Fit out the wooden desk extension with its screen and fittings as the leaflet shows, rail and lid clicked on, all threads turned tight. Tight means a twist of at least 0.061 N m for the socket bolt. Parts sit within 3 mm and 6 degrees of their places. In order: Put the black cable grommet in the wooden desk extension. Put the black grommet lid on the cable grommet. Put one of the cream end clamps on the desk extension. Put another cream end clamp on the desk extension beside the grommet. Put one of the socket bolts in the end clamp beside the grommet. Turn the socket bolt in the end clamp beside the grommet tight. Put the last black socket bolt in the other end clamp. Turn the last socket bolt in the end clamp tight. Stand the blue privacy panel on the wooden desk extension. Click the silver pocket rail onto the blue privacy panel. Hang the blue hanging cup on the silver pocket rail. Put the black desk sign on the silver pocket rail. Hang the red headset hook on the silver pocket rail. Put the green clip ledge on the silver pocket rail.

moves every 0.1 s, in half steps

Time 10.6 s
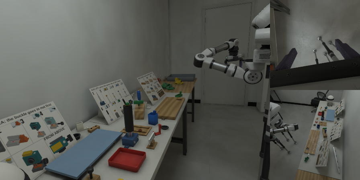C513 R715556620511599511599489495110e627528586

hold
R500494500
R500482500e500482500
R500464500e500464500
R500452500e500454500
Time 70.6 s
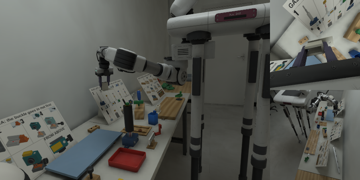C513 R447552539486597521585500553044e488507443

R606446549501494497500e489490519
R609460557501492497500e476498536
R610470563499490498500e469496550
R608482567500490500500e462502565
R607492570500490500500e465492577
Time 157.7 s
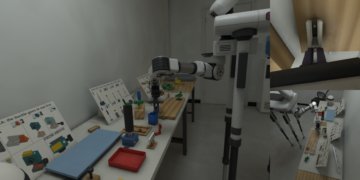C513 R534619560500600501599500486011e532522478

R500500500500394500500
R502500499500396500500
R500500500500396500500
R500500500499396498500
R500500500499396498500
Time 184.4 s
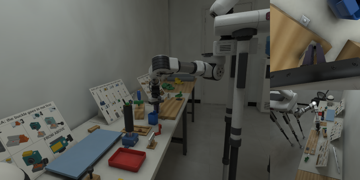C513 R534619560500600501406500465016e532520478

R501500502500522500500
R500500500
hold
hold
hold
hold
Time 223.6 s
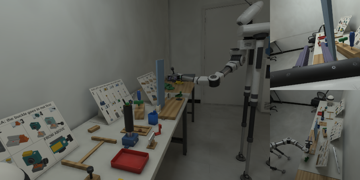C513 R579564617462494408407499538034e666576609

R567498503498490501500e542588520
R592498503498488501500e556600525
R616498501498486501500e571606530
R626496497498486501500e577598532
R626496494500486500500e582592543
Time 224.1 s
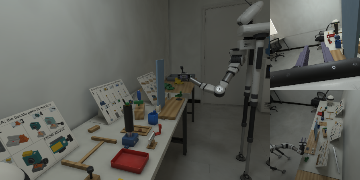C513 R606564617471494404404499529034e682601616

R626496490500484500500e589592560
R626496487498482501500e596586578
R625496485497484499500e603578588
R626496483497484499500e603562580
R627498477497484499500
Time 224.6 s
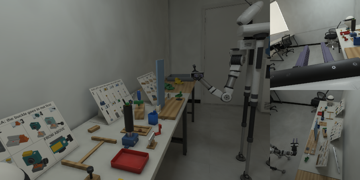C513 R640563613484493402401499516034e708623635

R624496472497484499500
R618496464500486500500
R605494456500488500500
R577496446498490501500
R544496446497492499500
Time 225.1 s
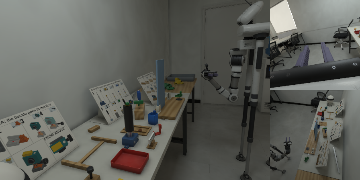C513 R666562601494493400400499506034e733629653

R518498469
R506500491500498500500
hold
R500500500
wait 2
R497502499
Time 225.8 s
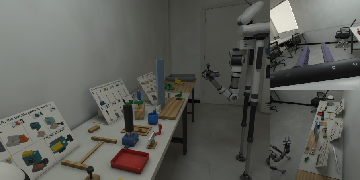C513 R667562598495493400400499505034e735629654

hold
R498502501
hold
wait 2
B501502500
B503505500
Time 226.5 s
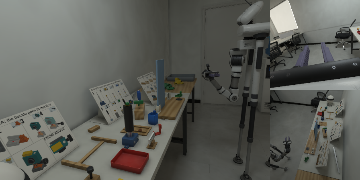C513 R666562598495493400400499505034e735629654

B505509500
B507513500
B510517500
B512521500
B514525500
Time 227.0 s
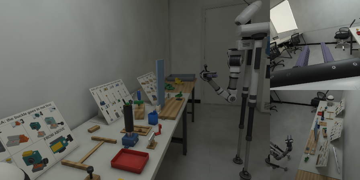C513 R658562592495493400400499505034e727629649

B516528500
B518531499
B519534499
B521537500
B522539500
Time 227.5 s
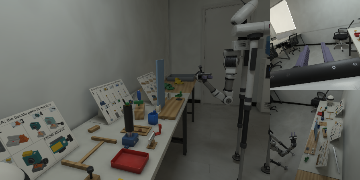C513 R641562580495493400400499505034e711629637

B523541500
B524543499
B525544499
B525544500
B525544500
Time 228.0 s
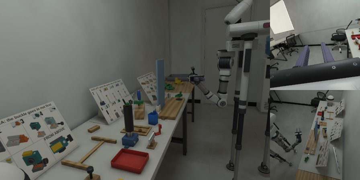C513 R621562566495493400400499505034e690629621

B525544500
B524543499
B524542500
B523541500
B523540500
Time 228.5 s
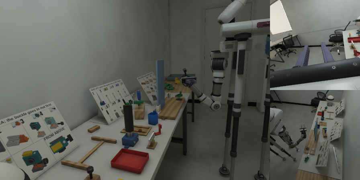C513 R600562550495493400400499505034e668629606

B521538499
B520535499
B518532500
B516528500
B514525500
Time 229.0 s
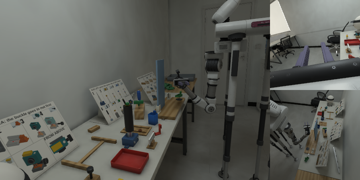C513 R583562538495493400400500505034e651629594

B512522500
B510518500
B508514500
B506510500
B503506500
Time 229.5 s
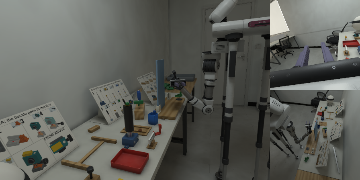C513 R574562532495493400400499505034e643629587

hold
hold
hold
hold
hold
hold
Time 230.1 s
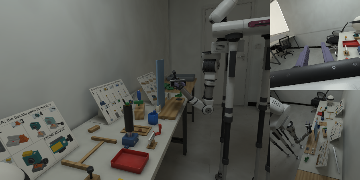C513 R574562532495493400400499505034e643629587

R479496476500506500500
R455492451500514500512
R436488430502522499500
R422486420502528499500
R415484417503530501500
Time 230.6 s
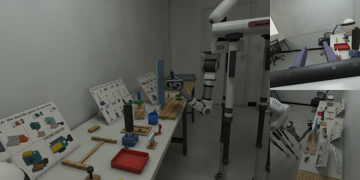C513 R561560518481493402402500519046e636628578

R410486421503534501500
R407486423502536499500
R406486426502536499500e468482428
R405486427503536498500
R403486428503538498500
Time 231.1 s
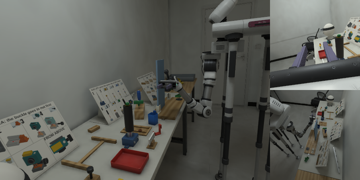C513 R534555496449496414414499551046e626624560

R403486431502538499500
R402486433502536499500
R401488436502536499500
R401488439503536498500
R399488440503534498500e476440415
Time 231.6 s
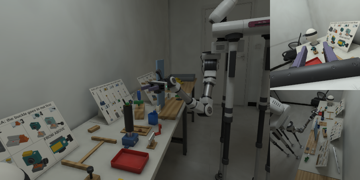C513 R509552480426498432432499574046e618613539

R401486443502530499500e482428409
R410488449502526499500e489424409
R426492458501520497500e496426418
R459496475501512497500e501452451
R487500492500506500500e505482482
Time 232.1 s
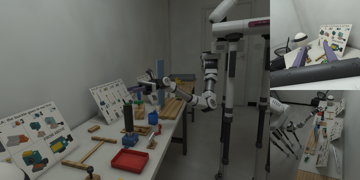C513 R489548469414499448448499586046e614596519

R498502501
hold
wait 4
R501500502
hold
R502500499
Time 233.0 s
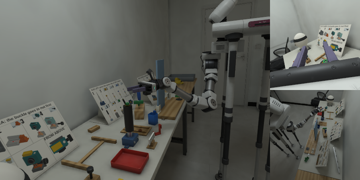C513 R489549469414499449449499586046e615596519

hold
R487500513499506506500e504496495
R462502537499520513500e507490488
R457504568496536522500e521488481
R470504595493548529500e541490475
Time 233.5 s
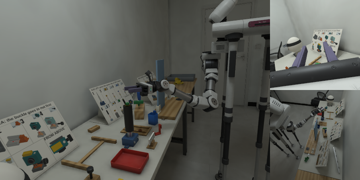C513 R483549477408490462462496592046e617594516

R495504610492554534500e553492471
R517502614497554538500
R533500610502554539500
R542498605505556540500
R547498598506556537500
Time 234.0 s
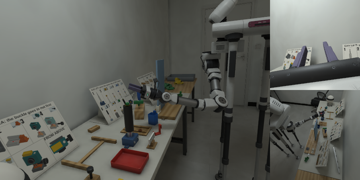C513 R488549506410457507512493599046e629593511

R550500596505558535500
R554500591501560533500
R555502586497562528500
R556502580491564523500
R556504576485564517500
